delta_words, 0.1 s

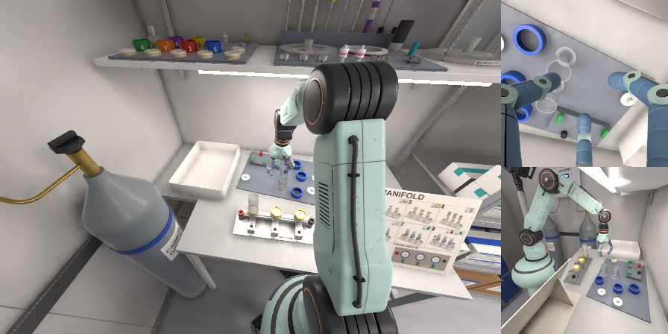R 124 544 553, -1 100 -1, -94 -1 33, 60, tips 0 -38 146, 33 19 146, -33 19 146. Base. Camera 724, 0 69 72, 100 0 0

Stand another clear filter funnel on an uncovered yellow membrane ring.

R right 32 down 18 away 46 tipaway 1 ccw 3 open 1t500500500i501500500m500501500 B500500500
